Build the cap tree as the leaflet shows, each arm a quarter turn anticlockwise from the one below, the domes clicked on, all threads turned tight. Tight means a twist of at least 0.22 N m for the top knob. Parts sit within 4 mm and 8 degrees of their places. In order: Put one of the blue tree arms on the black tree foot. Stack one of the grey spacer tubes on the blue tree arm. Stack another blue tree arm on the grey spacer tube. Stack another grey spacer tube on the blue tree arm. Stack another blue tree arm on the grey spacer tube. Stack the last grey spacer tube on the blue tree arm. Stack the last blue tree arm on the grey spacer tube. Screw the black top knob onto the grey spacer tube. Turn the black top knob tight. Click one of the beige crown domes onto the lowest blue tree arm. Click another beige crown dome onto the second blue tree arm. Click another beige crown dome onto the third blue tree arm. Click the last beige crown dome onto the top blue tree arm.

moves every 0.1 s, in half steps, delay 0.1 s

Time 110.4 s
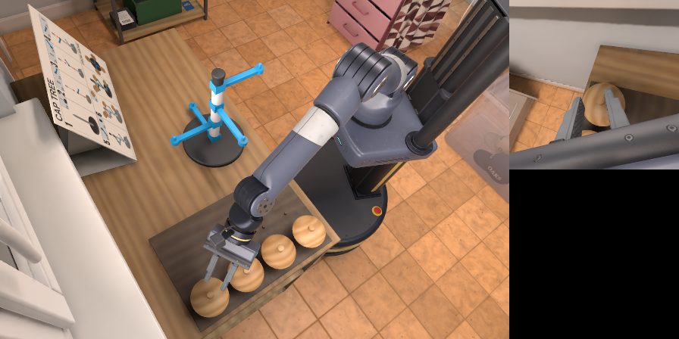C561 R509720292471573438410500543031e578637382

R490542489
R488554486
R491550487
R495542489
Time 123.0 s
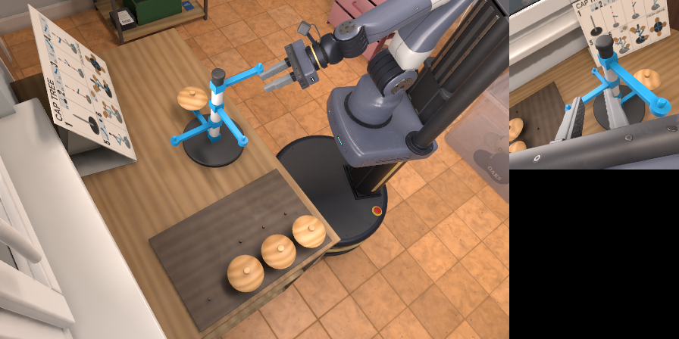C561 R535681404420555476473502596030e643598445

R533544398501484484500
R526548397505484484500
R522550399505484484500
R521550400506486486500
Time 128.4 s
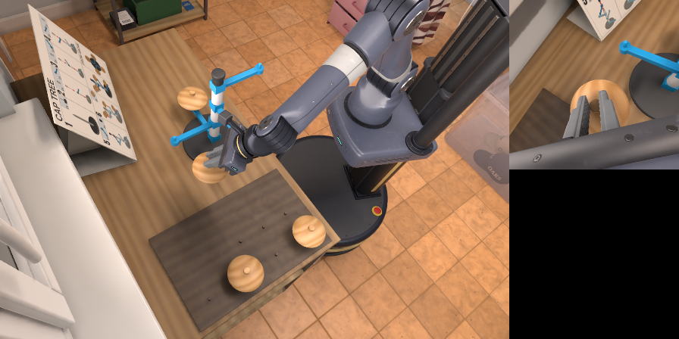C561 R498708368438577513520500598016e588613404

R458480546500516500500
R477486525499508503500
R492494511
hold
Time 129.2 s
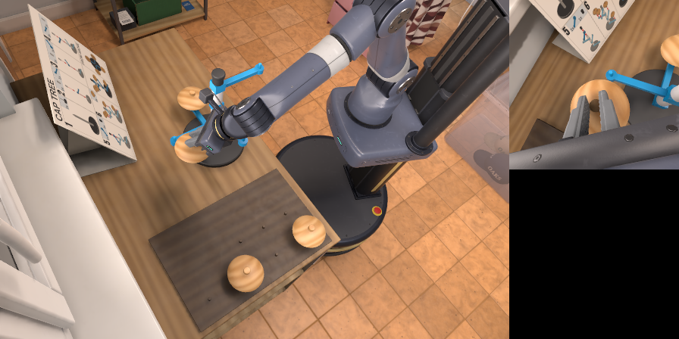C561 R487704379439577520532500595016e583615407

R449500558501500502500
R455498552
R465500541
R482504523
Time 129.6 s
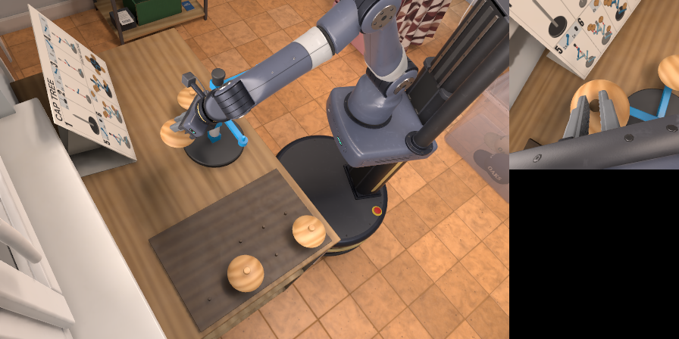C561 R476705392439577520532500595016e576618412

R497506508
R503508501
R502510499
R501514502
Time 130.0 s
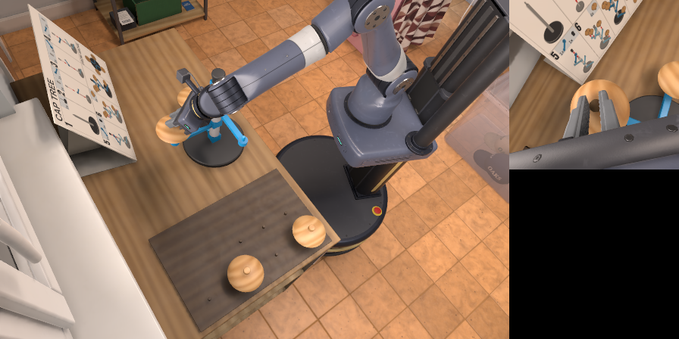C561 R474707393439577521532500595016e575618412

R501514502
R503508501
hold
hold
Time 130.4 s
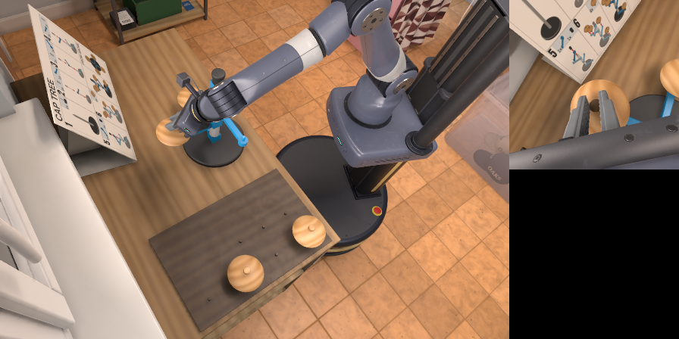C561 R474709393439576521532500595016e574619411

hold
hold
hold
R502498504
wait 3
R503508501
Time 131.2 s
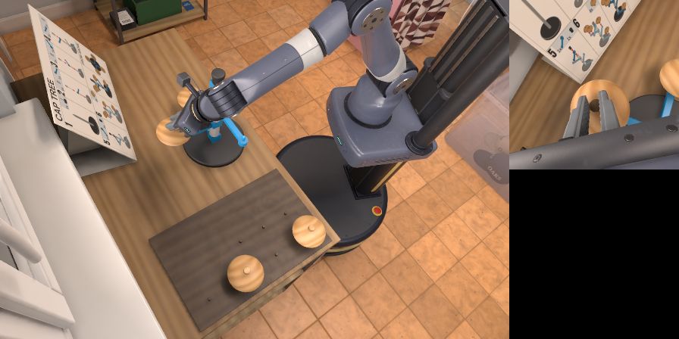C561 R474709393439577520532500595016e574619412

R503516501
R503518501
R504518503
R504520503
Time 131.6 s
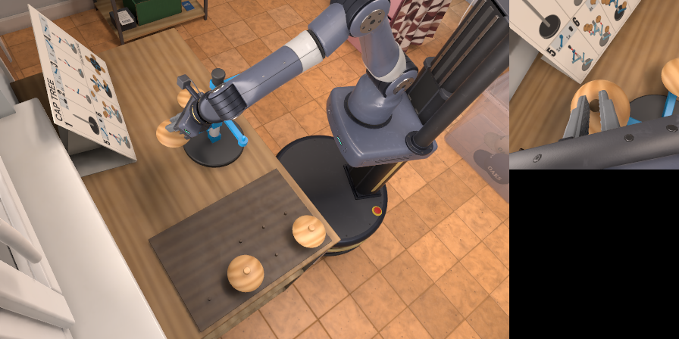C561 R474711393438576521532500595016e574620411

hold
R504512503
R504504503
R504498503
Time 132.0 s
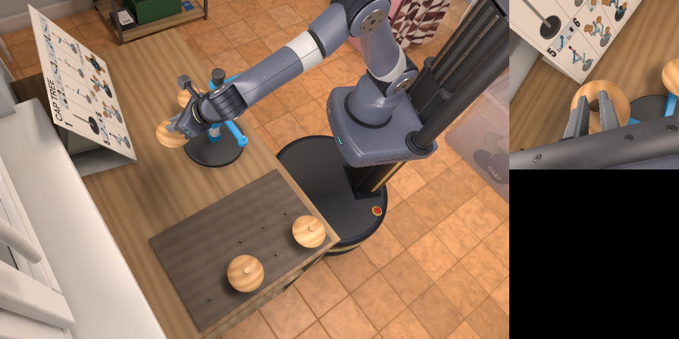C561 R474711393438576520532500595016e574620411

R504492503
R504490503
hold
hold
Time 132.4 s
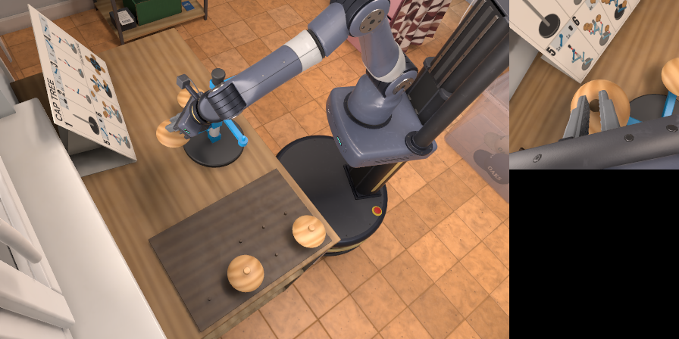C561 R474711393439577520532500595016e574620411

R504494503
R504498503500500500518
hold
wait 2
R503496501
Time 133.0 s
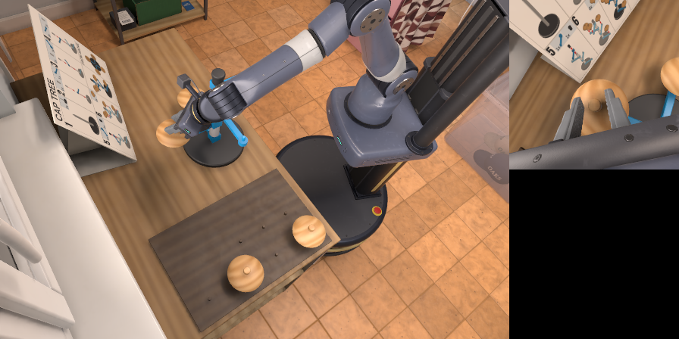C561 R474711393439577520532500595034e574620411

R510476497
R520456490
R536462468500496500500
R548478444501490502496
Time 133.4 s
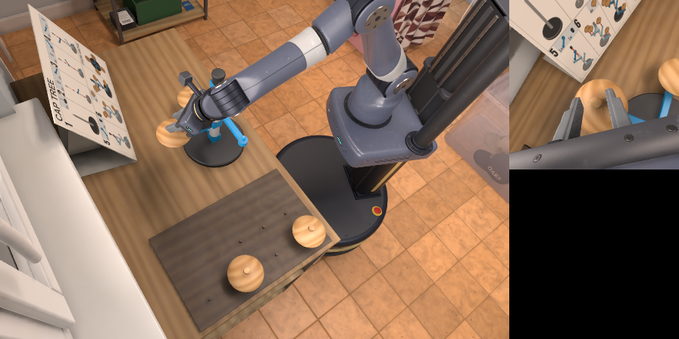C561 R476707392439577520532500595034e577617412

R552496426501486502500
R555510418500484500500
R555516414500482500500
R555516414500482500500
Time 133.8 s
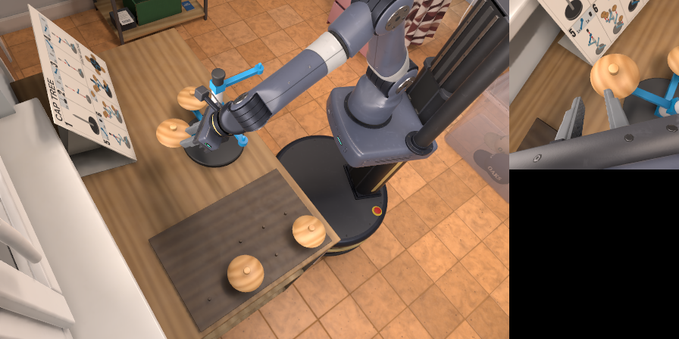C561 R487705377437576515522500597030e583615407

R555516414500484500500
R557516415500484500500
R557516415498482501500
R557516413498482501500
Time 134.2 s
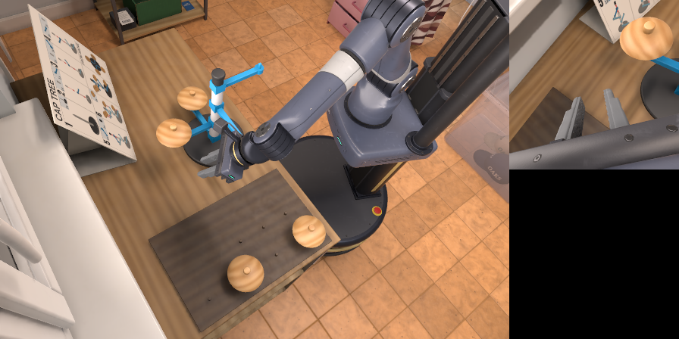C561 R500709355435576506508499600030e589616398

R556514415500484500500
R556514415500484500500
R556516415500482500500
R555514414498482501500
